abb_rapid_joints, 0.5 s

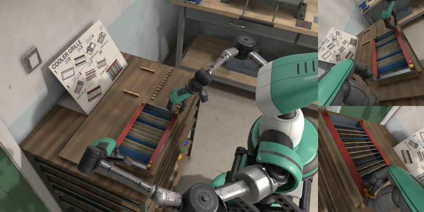R joints 101 46 -85 121 67 -68 48, 475 -32 77, 0 0 -100, 85 53 0, 13, tips 15 33 125, 24 60 125, 6 61 126, -10 42 58, -21 41 52. L joints 118 55 -93 52 130 -93 -67, 576 370 202, 0 -6 -100, -31 95 -5, 22, tips 15 -28 124, 24 -66 125, 6 -65 125, -10 -40 66, -22 -39 59. Torso joints 204. Base. Camera 228 778 1080, 25 -61 -75, -92 -40 1
T_ROB_R: MoveAbsJ [101.0,45.5,-85.0,121.2,66.9,-68.5,48.0], vmax, fine, tool0;
T_ROB_R: g_MoveTo 12.7;
T_ROB_R: Set_thumb [14.7,32.8,124.7];
T_ROB_R: Set_index [23.9,60.2,125.2];
T_ROB_R: Set_middle [5.8,60.8,125.5];
T_ROB_R: Set_ring [-10.0,42.4,57.6];
T_ROB_R: Set_little [-21.4,40.8,52.4];
T_ROB_L: MoveAbsJ [118.5,54.5,-92.7,52.3,129.5,-93.4,-67.0], vmax, fine, tool0;
T_ROB_L: g_MoveTo 22.5;
T_ROB_L: Set_thumb [14.6,-28.1,124.4];
T_ROB_L: Set_index [24.2,-65.8,125.3];
T_ROB_L: Set_middle [6.3,-65.4,125.4];
T_ROB_L: Set_ring [-9.6,-40.2,65.7];
T_ROB_L: Set_little [-21.7,-39.0,59.4];
Set_torso [203.9];
Set_base [0.0,0.0,0.0];

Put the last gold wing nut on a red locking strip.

T_ROB_R: MoveAbsJ [101.9,53.7,-84.7,127.1,69.3,-67.7,45.8], vmax, fine, tool0;
T_ROB_R: g_MoveTo 34.7;
T_ROB_R: Set_thumb [14.7,22.8,124.7];
T_ROB_R: Set_index [24.0,72.8,125.4];
T_ROB_R: Set_middle [5.8,70.9,125.7];
T_ROB_R: Set_ring [-9.9,40.1,63.2];
T_ROB_R: Set_little [-21.7,39.8,57.1];
T_ROB_L: MoveAbsJ [118.5,54.6,-92.7,52.5,129.5,-93.3,-67.0], vmax, fine, tool0;
T_ROB_L: Set_thumb [14.5,-27.5,124.4];
T_ROB_L: Set_index [24.0,-66.5,125.1];
T_ROB_L: Set_middle [6.3,-64.6,125.3];
T_ROB_L: Set_ring [-9.6,-40.2,65.9];
T_ROB_L: Set_little [-21.5,-39.4,59.2];
Set_base [-0.1,-0.2,0.0];
